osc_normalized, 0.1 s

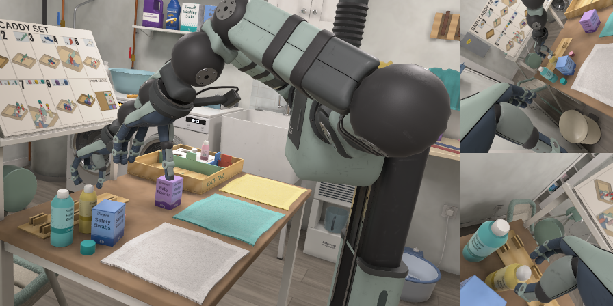R 597 -27 129, 0 0 -100, 97 -23 0, 42, tips 13 12 105, 20 67 105, 6 67 105, -8 34 55. L 409 277 285, 0 0 -100, -76 64 0, 81, tips 13 10 103, 18 -89 104, 3 -89 105, -11 -90 102. Base. Camera 309 889 480, -4 -97 -25, -99 1 12

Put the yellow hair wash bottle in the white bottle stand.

[0.005, 0.004, -0.023, 0.000, 0.000, 0.000, 0.12, 0.000, -0.031, 0.006, 0.000, 0.011, 0.006, 0.000, 0.005, 0.006, 0.000, -0.001, 0.009, 0.000, 0.000, 0.000, 0.000, 0.000, 0.000, -1.00, 0.000, 0.000, 0.000, 0.000, 0.000, 0.000, 0.000, 0.000, 0.000, 0.000, 0.000, 0.000, 0.000, 0.000, 0.000]
